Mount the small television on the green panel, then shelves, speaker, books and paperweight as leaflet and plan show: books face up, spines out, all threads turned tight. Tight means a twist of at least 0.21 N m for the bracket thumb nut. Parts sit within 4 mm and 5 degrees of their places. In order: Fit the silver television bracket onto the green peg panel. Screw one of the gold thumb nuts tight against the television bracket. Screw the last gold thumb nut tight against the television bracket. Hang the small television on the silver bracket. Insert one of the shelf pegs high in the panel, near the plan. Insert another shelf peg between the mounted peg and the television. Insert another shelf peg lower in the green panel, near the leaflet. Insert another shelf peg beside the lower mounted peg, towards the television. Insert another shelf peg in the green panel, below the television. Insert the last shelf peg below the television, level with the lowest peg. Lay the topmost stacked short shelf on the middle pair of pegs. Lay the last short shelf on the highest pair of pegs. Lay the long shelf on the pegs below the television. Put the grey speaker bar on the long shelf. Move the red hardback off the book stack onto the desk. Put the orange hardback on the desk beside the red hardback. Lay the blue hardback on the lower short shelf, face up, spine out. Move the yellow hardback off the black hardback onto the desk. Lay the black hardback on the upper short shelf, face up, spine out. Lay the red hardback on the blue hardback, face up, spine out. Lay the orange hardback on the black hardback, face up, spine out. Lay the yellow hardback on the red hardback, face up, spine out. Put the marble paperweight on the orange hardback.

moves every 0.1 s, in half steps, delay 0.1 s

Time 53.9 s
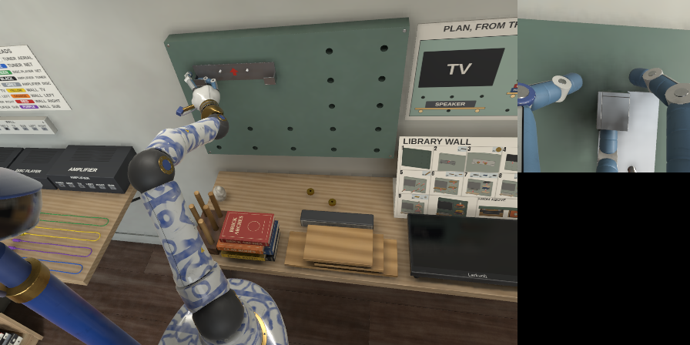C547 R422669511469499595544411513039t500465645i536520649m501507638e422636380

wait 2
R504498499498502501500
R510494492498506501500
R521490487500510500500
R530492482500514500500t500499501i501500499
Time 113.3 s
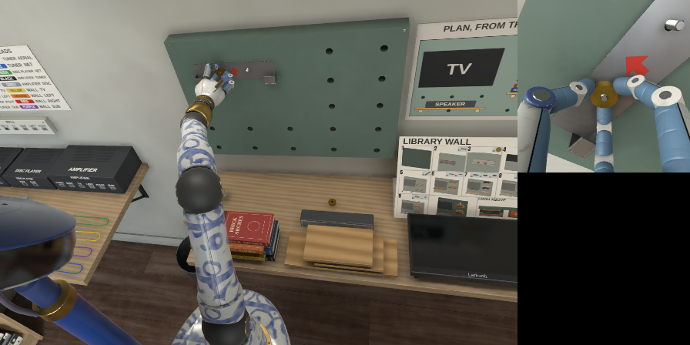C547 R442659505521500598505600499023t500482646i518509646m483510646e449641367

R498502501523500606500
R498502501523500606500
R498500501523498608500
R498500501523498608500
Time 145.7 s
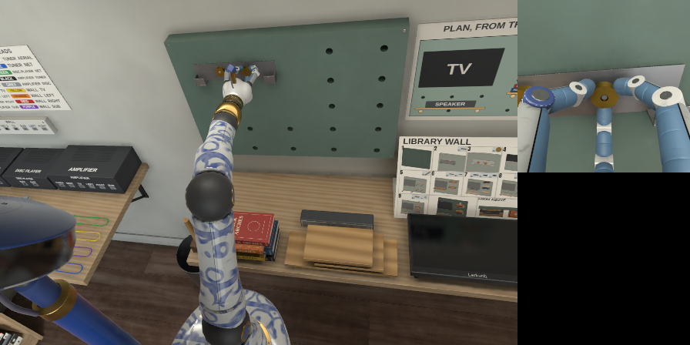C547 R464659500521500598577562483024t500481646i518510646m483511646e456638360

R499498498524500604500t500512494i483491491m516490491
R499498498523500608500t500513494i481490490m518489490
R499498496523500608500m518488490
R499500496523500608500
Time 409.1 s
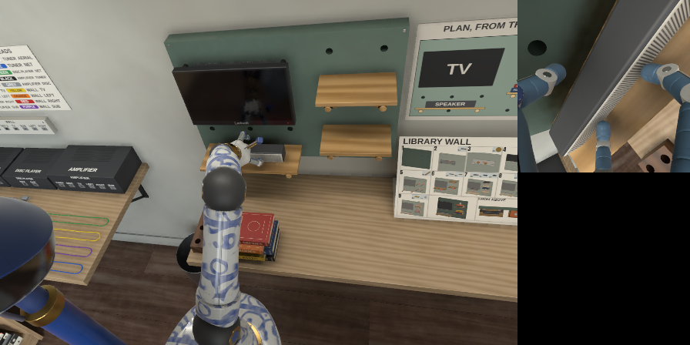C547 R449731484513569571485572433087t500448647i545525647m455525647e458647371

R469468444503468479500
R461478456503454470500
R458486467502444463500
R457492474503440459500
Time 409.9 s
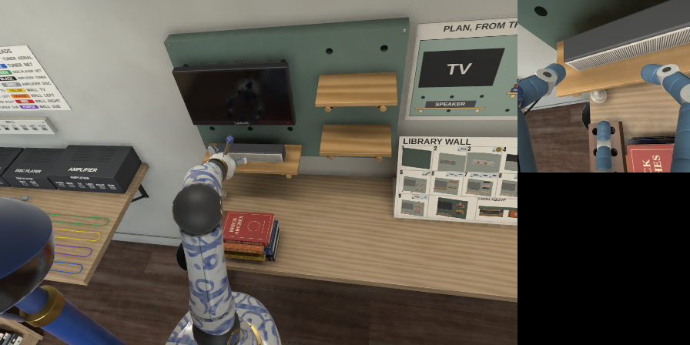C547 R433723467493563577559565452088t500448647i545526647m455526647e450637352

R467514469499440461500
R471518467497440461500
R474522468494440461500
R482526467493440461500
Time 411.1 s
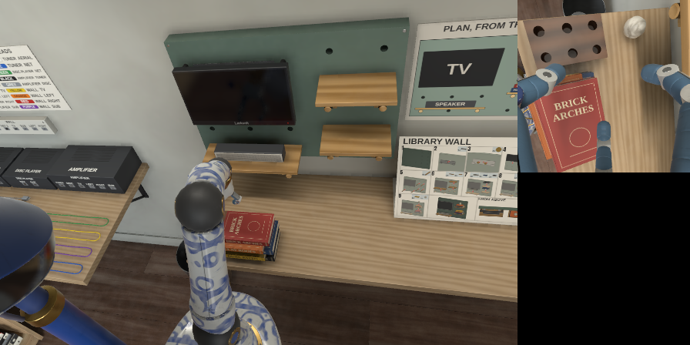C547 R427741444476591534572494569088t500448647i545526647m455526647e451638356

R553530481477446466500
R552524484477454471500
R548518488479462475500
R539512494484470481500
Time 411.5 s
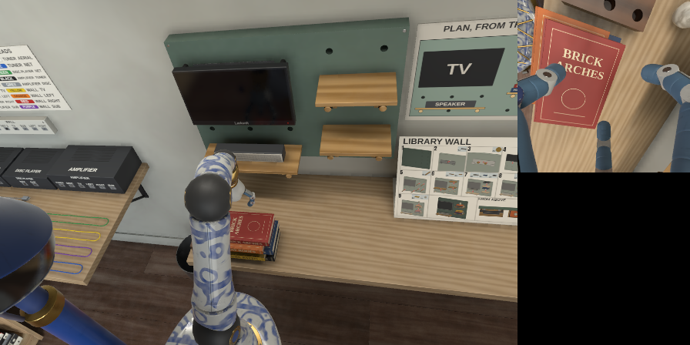C547 R438748439490599511537494593088t500448647i545526647m455526647e454642364

R531508496487478486500
R517506499491488491500
R504502500
hold
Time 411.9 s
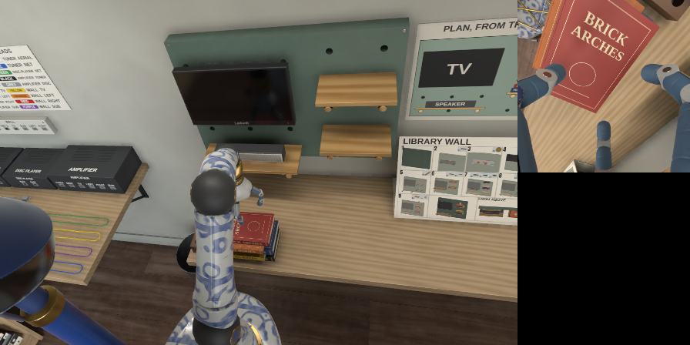C547 R445750438500600500519500598088t500448647i545526647m455526647e455645368

hold
R500500500i501500500m499500500
Rt500491500i508505500m492505500
Rt500470497i525514497m475515497
Rt500455489i537521491m463521491
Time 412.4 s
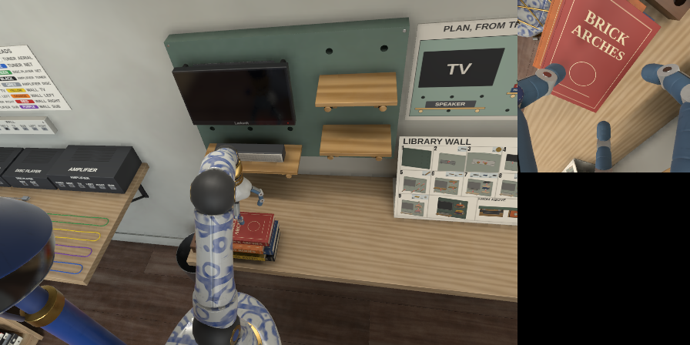C547 R445750437500600500519500598091t500446647i546527647m454527647e454645368

Rt500455482i542524482m458524482
Rt500472484
Rt500486490
hold
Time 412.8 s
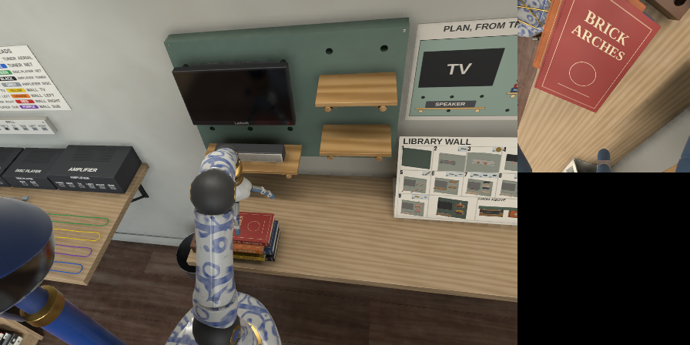C547 R445750437500600500519500598142t500398634i590552633m410552633e454645368

Rt500495494i502501498m498501498
hold
hold
R498526501t500503502i497498502m503498502
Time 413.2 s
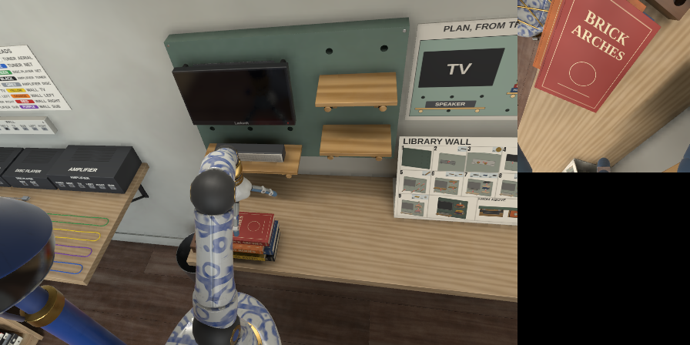C547 R445750437500600500519500598142t500391627i595555629m405555629e454645368

R495552503t500505505i495497504m505497504
R495564503500502500500t500505505i495497504m505497504
R496560502t500505504i496498503m504498503e512524530
R498552501t500504502i496498503m504498503
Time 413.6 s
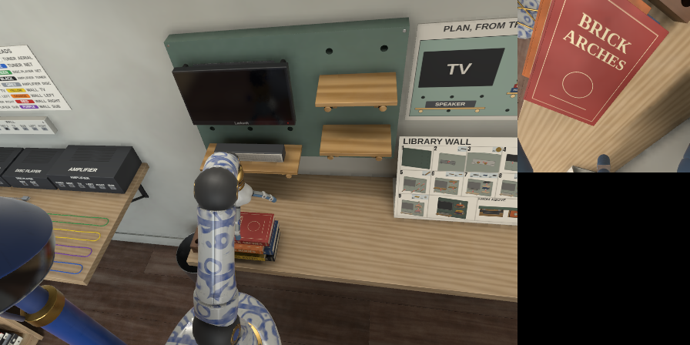C547 R445760438500600500520500598142t500395631i591552632m409552632e455648373

R498542501t500509505i488493507m512493507
R497524499t500501501i499500500m501500500
Rt500506504i492495505m508495505
Rt500496498i505503496m495503496
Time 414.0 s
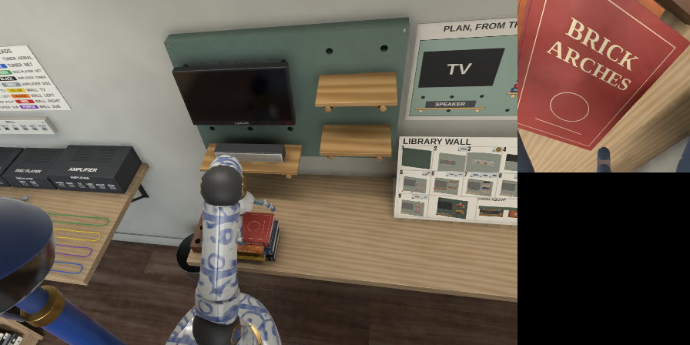C547 R444769438500600500520500598142t500402635i583548638m417548637e456652378

Rm496502497
Rt500503504i494497506m506497506
Rt500520512i494497506m506497506
Rt500515509i493496506m508496506
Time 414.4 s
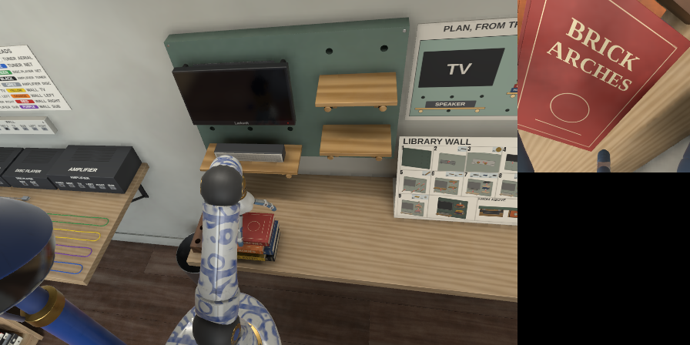C547 R444769438500600500520500598142t500400635i585549636m415549636e456652378

Rt500524511i491494506m509494506
Rt500525510i489492507
Rt500525509m507496504
Rt500526508m510492506
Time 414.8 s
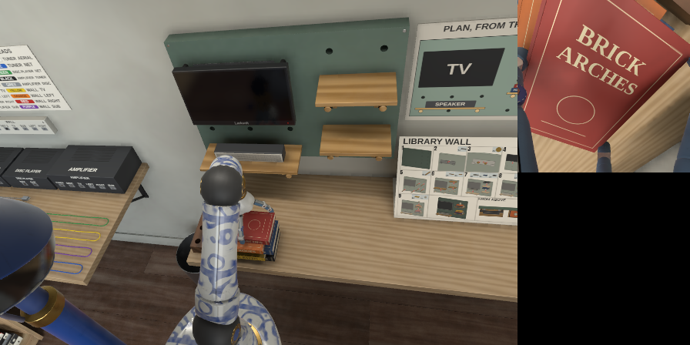C547 R444768438500600500520500598142t500416646i578548642m423546643e456652378

Rt500531507m510490506
Rt500531507m509489506
Rm508489506
Rt500529506i492488506m508488506
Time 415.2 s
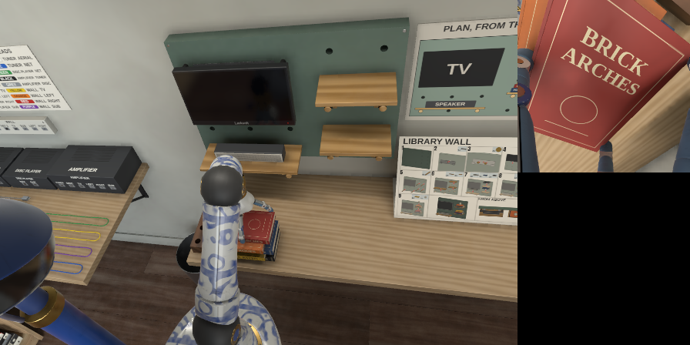C547 R444768438500600499520501598142t500419647i577550642m425548643e457652378

Rt500528506m508487506
hold
R502502504
R502484504
R504464503
R511450508503500501500
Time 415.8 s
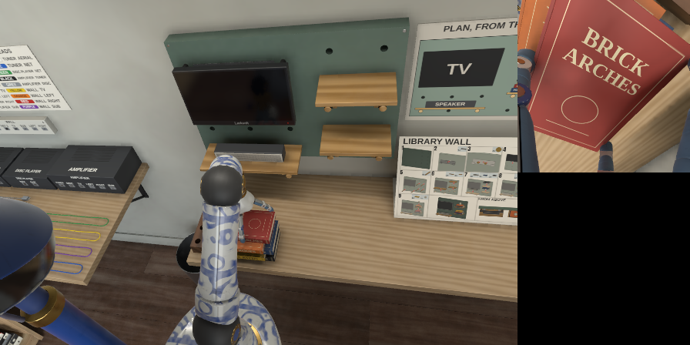C547 R444767438500600499521501598142t500420648i577551642m424549643e456651377

R523442516
R553450513
R580462502
R598478487
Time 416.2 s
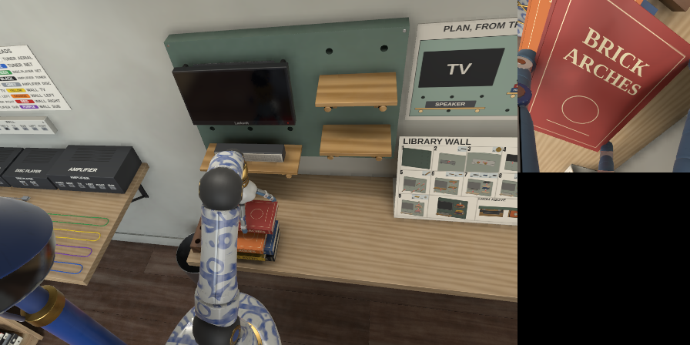C547 R450756440500600501520500598142t500421648i577551642m424549643e458648372

R602488478
R601496470
R598502464
R597508463
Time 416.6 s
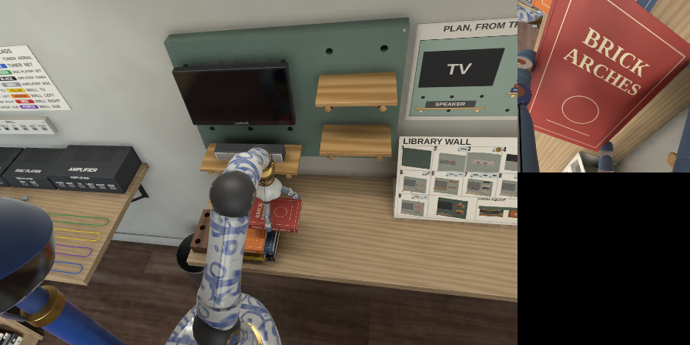C547 R472753436499600501520499598142t500421648i577551642m424549643e465647367

R596512459
R595516457497500499500e542508482
R594518455
R591522454
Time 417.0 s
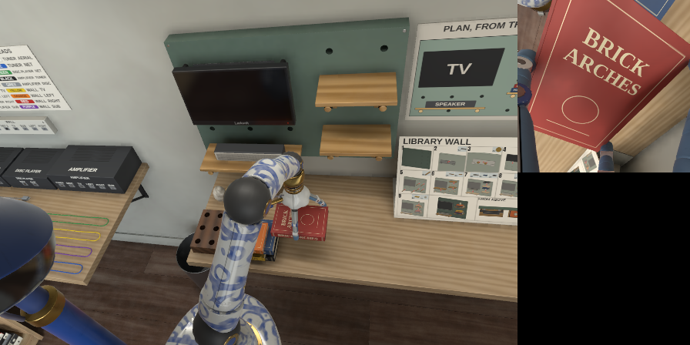C547 R493756428499600501520500598142t500421648i577551642m424549643e473648363

R588526452
R587528450
R584534449
R579540447
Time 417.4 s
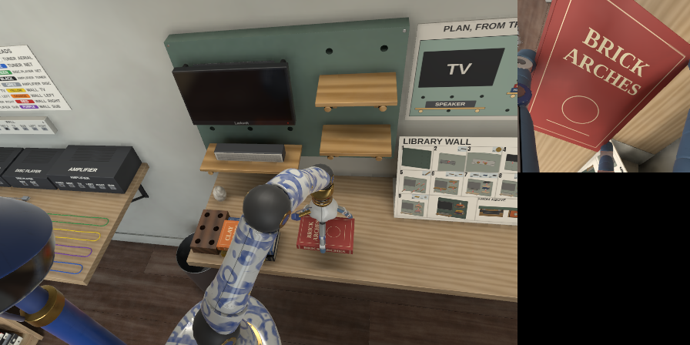C547 R513762417499600500520500598142t500421648i577551642m424549643e482651359

R574544445
R565550447
R556554449
R538554455
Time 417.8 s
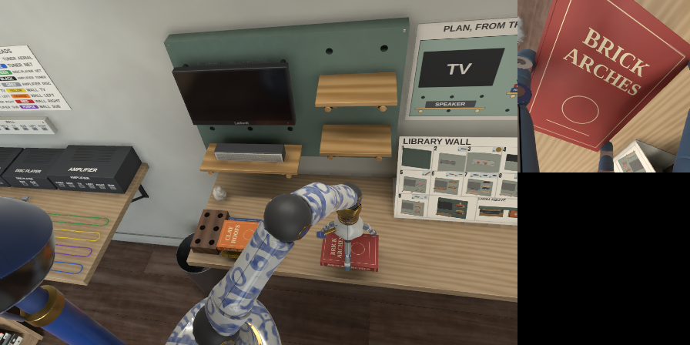C547 R529773406499600500520500598142t500421648i577551642m424549643e492657356

R524548462
R510540471
R503532479
R501518488
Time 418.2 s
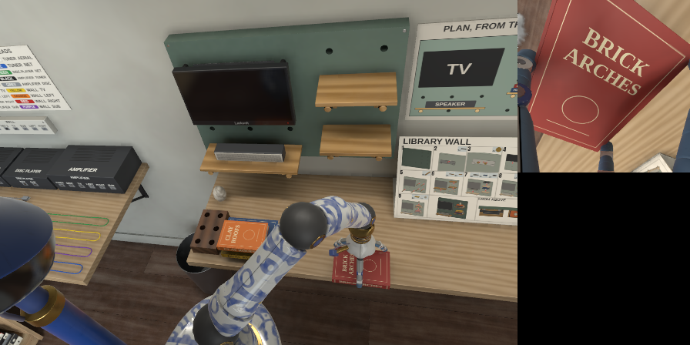C547 R536784397500600500520500598142t500421648i577551642m424549643e498662355

hold
hold
hold
R499514498496498497500
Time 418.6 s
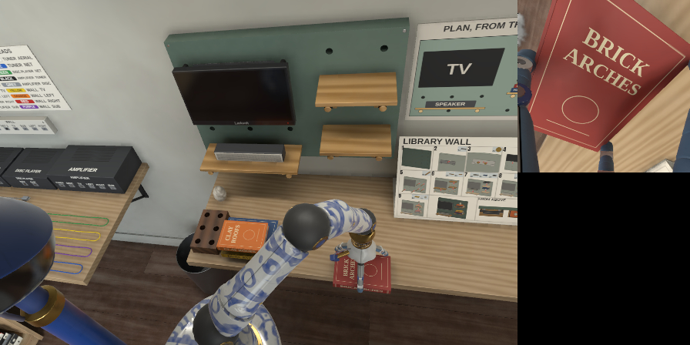C547 R536787396500600500520500598142t500421648i577551642m424549643e499663355

R500530496494496496500
R501532497494498496500
R502524499
R502512499
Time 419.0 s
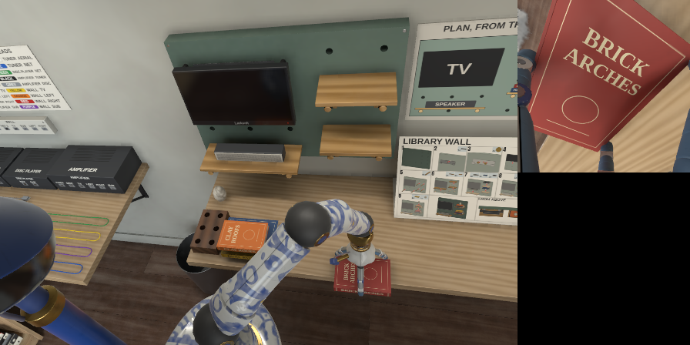C547 R536793395502600497519503598142t500421648i578551641m424549643e500666358

R499506498
hold
hold
Rt500489495i510505493m489506492
Rt500484491i515508488m484508488
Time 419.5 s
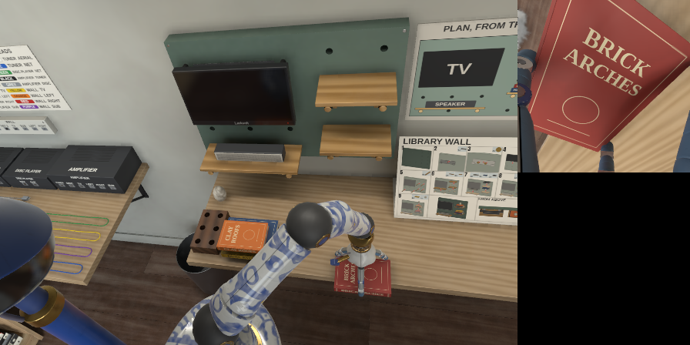C547 R536793395502600498519502598142t500421648i578552641m425550643e501667358

Rt500481489i515508488m484508488
R500502500t500490494i509504492m489505491
Rt500496498i499496502m499498501
Rt500498499i497494504m502495503
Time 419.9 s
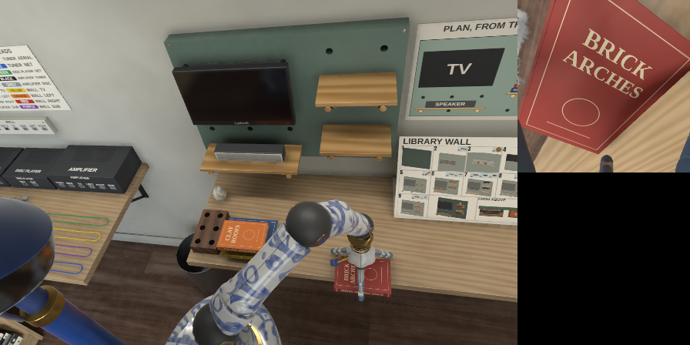C547 R536794395502600497519503598142t500403638i593559630m408558631e501667359

Rt500498498i495493505
Rt500497498i497496503m502496502
Rm502498501
Ri499497502
Ri498496504
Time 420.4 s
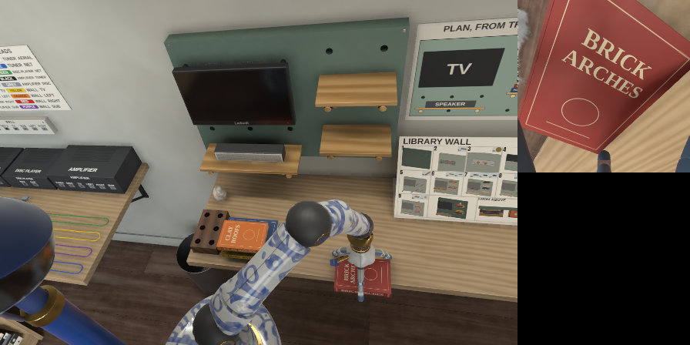C547 R536794395502600497519503598142t500400636i588552635m412551636e501667359

Ri497495504
R500496500t500503501i506503494m497501497
R499474498m499500498
R498450501m500499499e487472477
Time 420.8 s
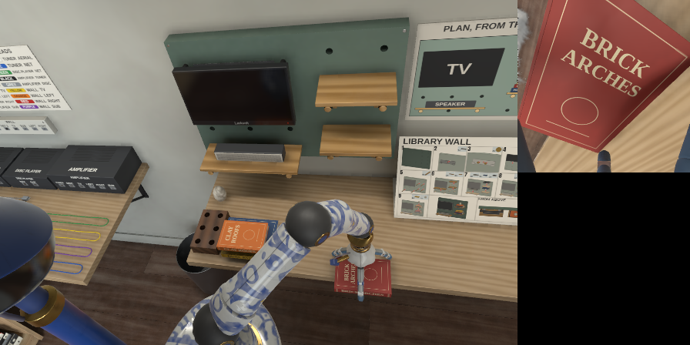C547 R536793395502600497519503598142t500401637i590552634m412551635e500667359

R487442515t500501500m502498501e481468483
R474444528501500502500m503498502e472470498
R449450542t500503501i497498503e462468509
R428456548t500511505i487493510m512493507
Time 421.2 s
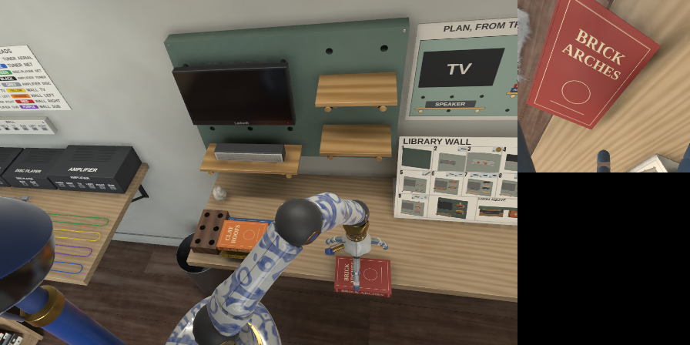C547 R532781399502600497519502598142t500403637i595554629m414550635e496661356

R415460549t500499499i495498503m502499501
R411462547501500502500i497499501
R410464543i499500500
R409464541i497498502
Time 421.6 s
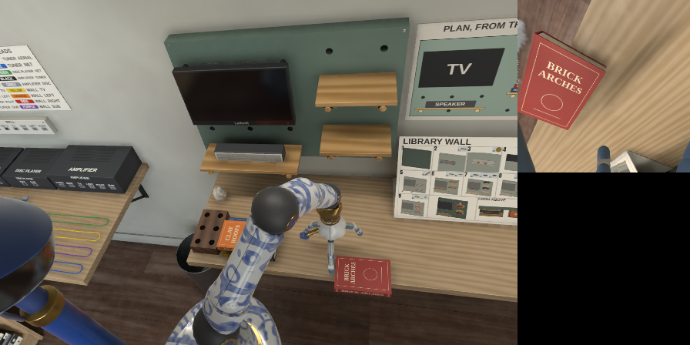C547 R513772410502600498519502598142t500404637i588551634m417548637e485653360

R409464541501500502500t500502501i498498501m501499501
R409466541t500511505i488493507m513493507
R406468540t500499500i499499501m499501500
R405470538501500502500t500497498
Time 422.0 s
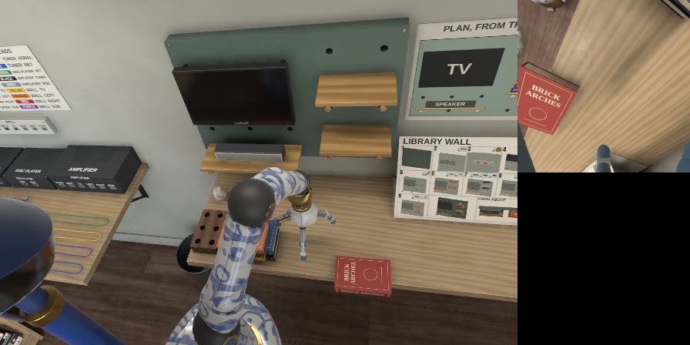C547 R493764419502600498519501598142t500409640i581547638m422545640e474648362

R406470536t500494497m493504496
R404470537
R403472537501500502500
R403476533e471496509
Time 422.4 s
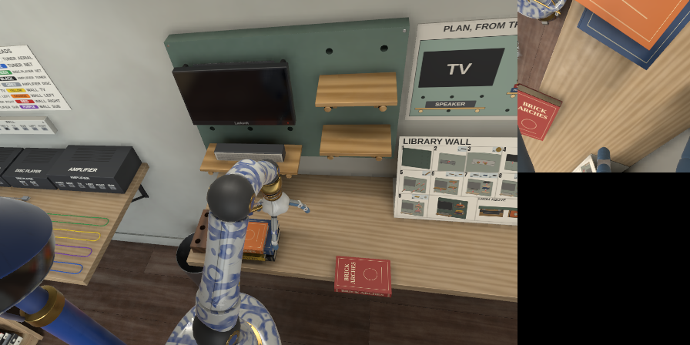C547 R472758427501600498519501598142t500403637i584548637m416549637e464645364

R406478529
R406482527501500502500
R414490519
R427498510
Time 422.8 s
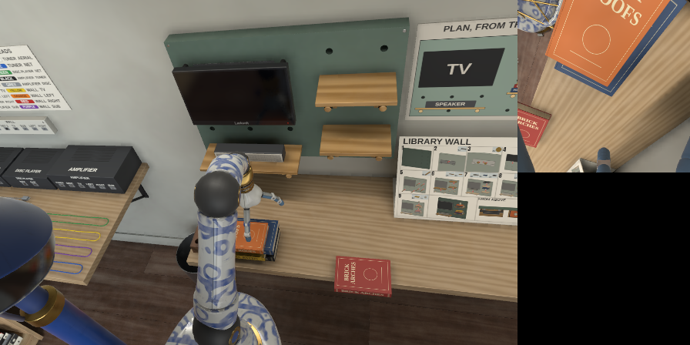C547 R451754433501600499519501598142t500403637i584548637m416549637e457644366

R445508502503500501500
R463514493
R480510492
R494504496
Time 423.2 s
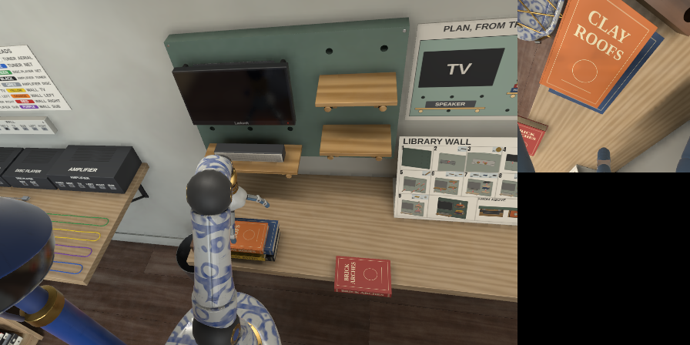C547 R440755432501600500519500598142t500403637i584548637m416549637e453644368

hold
hold
R499526503501500502500
R498554505501502502500
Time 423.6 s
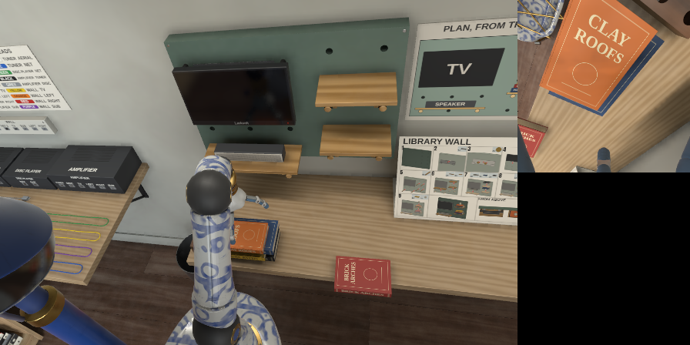C547 R440756432500600500519500598142t500403637i584548637m416549637e452644368

R500566504
R499562503501500502500
R498554501
R498542501
